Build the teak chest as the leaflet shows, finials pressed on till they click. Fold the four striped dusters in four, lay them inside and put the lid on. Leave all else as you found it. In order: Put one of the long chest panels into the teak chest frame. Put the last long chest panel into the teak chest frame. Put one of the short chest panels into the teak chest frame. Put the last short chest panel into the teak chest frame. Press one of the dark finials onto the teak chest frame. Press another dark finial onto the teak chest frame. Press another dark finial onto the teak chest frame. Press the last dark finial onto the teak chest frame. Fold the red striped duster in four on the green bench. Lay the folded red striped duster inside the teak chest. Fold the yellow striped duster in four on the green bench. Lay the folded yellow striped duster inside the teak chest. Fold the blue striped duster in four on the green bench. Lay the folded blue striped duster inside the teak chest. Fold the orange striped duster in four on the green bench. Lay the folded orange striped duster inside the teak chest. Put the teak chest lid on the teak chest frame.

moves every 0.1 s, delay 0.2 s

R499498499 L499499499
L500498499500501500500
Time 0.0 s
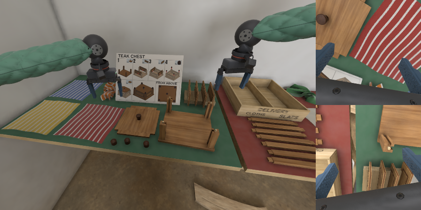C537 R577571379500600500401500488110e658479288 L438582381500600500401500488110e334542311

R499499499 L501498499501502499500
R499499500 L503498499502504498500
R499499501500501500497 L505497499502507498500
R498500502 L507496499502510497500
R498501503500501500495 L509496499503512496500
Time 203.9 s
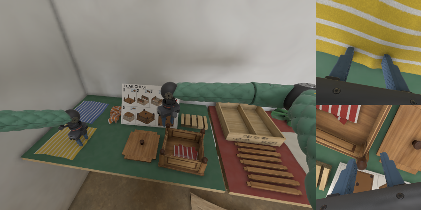C537 R511631384500600500410501456041e632564348 L376675387500600500516500599040e321552293

hold
L501501499500500500494
hold
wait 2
L501501499501500500493
hold
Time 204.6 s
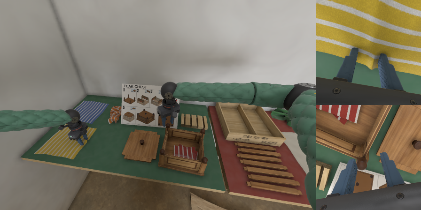C537 R511631384500600500410501456041e632564348 L376675387500600500516500599035e321552293

hold
hold
L501501499500500501493
hold
hold
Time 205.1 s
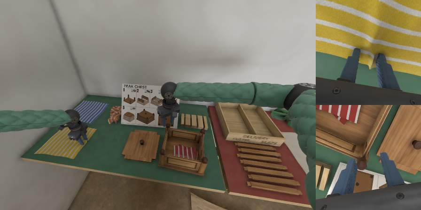C537 R511631384500600500410501456041e632564348 L376675387500600500516500599022e321552293

hold
L501501499500500500494
hold
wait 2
L501501498500500500493
hold
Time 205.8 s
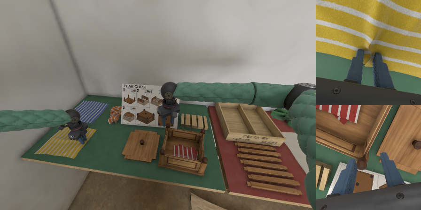C537 R511631384500600500410501456041e632564348 L376675387500600500516500599017e321552293

hold
hold
L502501498500500500497
L502501498500500500497
L501501498
hold
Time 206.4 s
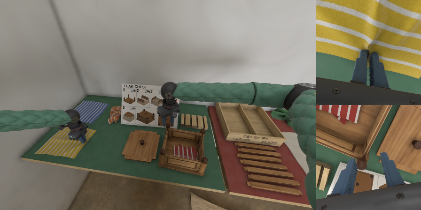C537 R511631384500600500410501456041e632564348 L377675387500600500516500599006e321552293

L501501498500500500495
hold
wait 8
L503498497
L506495497
L510494497
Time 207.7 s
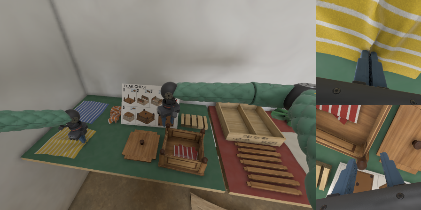C537 R511631384500600500410501456041e632564348 L377675386500600500516500599002e321552293

L515495497
L522497496e511499518
L527498495e514500520
L531497495
L531499494
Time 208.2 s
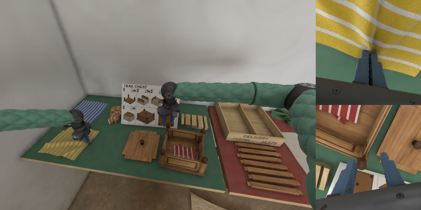C537 R511631384500600500410501456041e632564348 L386673385500600500516500599002e324551296

L532499494
L531498495
L531498495e516501522
L532499494e517501522
L531498495e516504521
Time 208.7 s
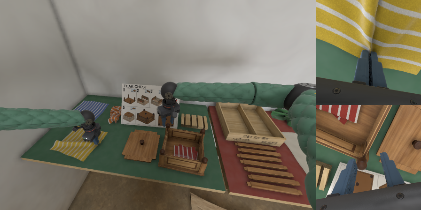C537 R511631384500600500410501456041e632564348 L403674382500600500516500599002e328551303

L532499494e517506520
Re496503502 L531499494e517507519
L531499494
L530498495
L530499495
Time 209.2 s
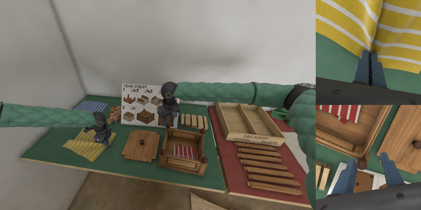C537 R511631384500600500410500456041e632564348 L417674380500600500516500599002e333552310

L528499495
L525499495e518504518
L517499497
L511500497
L507502497
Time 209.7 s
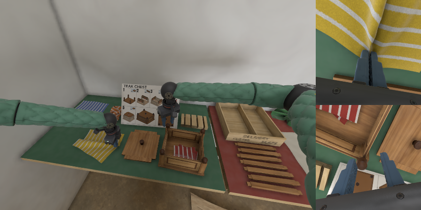C537 R511631384500600500410500456041e632564347 L433673378500600500516500599002e341552318

L506504498
L506504498
L506503498
L505504498
hold
